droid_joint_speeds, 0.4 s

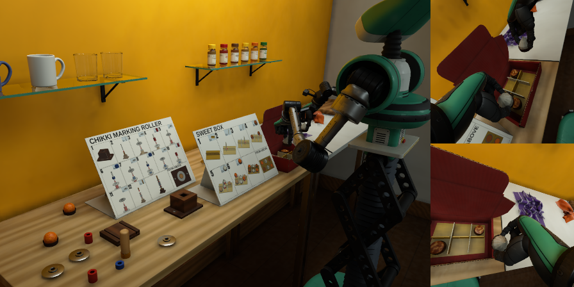R joints 16 51 -29 130 29 -91 76, 401 -204 168, -6 20 -98, 89 -44 -14, 22, tips 15 21 124, 15 71 125, 6 45 63, -10 43 56, -22 42 51. L joints 21 24 -42 117 33 -73 15, 391 -20 146, -6 -14 -99, -76 64 -4, 20, tips 15 -22 124, 15 -68 125, 7 -45 63, -10 -43 56, -22 -42 51. Torso joints 402. Base. Camera -340 1447 660, 59 -74 -32, -78 -63 3

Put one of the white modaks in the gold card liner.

[0.00, 0.00, 0.00, 0.00, 0.00, 0.00, 0.00, 0.93, 0.000, 0.000, 0.000, 0.000, 0.000, 0.000, 0.000, 0.000, 0.000, 0.000, 0.000, 0.000, 0.000, 0.000, 0.000, 0.13, -0.41, -0.25, -0.45, -0.31, 0.12, 0.09, 0.95, 0.000, 0.000, 0.000, 0.000, 0.000, 0.000, 0.000, 0.000, 0.000, 0.000, 0.000, 0.000, 0.000, 0.000, 0.000, 0.000, 0.000, 0.000, 0.000]
